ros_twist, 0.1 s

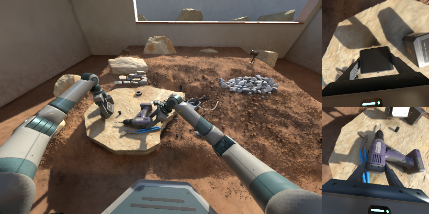R 617 112 235, 5 62 -78, 100 1 6, 67. L 689 433 255, -2 -8 -100, 91 41 -5, 105. Camera 138 6 817, 74 4 -67, 5 -100 0

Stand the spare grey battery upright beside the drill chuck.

right_twist: {linear: {x: 0.000, y: 0.000, z: 0.000}, angular: {x: 0.00, y: 0.00, z: 0.00}}
right_gripper: {position: 0.057}
left_twist: {linear: {x: -0.012, y: -0.010, z: 0.007}, angular: {x: -0.63, y: -0.24, z: -0.05}}
left_gripper: {position: 0.095}
